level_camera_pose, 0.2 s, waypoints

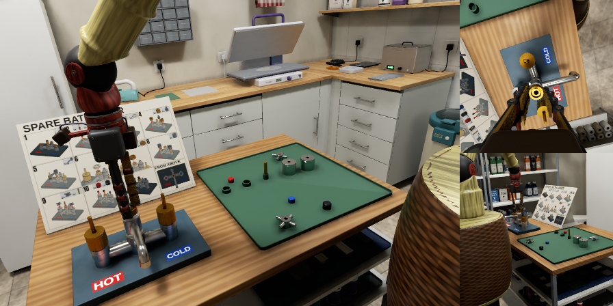R -242 343 514, 0 100 0, 23 0 -97, 32. Base. Camera 486, -3 42 91, 100 7 0
R439586378500600500523500403032 B500500500

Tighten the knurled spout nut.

R439586379500600500493500400041
